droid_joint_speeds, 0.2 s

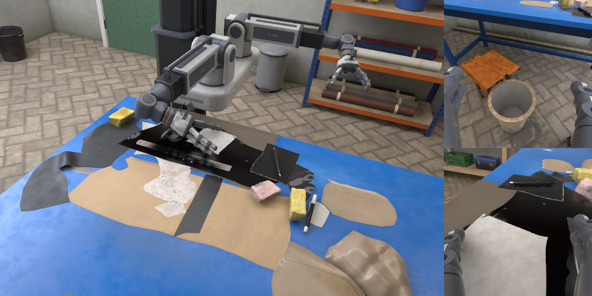R joints 95 87 51 67 -105 -16, 232 -593 31, 91 19 -36, 25 -96 12, 126, tips 0 -76 146, 12 74 147, -12 74 147. L joints 4 90 84 67 -79 4, 616 -8 48, 26 -88 -39, -96 -27 -1, 126, tips 0 75 145, 12 -74 147, -12 -74 147. Torso joints 395. Camera 546 -1435 690, -25 75 -61, 93 36 6

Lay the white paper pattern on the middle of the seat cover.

[0.04, 0.01, 0.015, 0.00, -0.03, -0.14, 0.00, 0.000, 0.000, 0.000, 0.000, 0.000, 0.000, 0.000, 0.000, 0.000, 0.00, 0.00, 0.000, 0.00, 0.00, 0.00, 0.00, 0.000, 0.000, 0.000, 0.000, 0.000, 0.000, 0.000, 0.000, 0.000, 0.000]
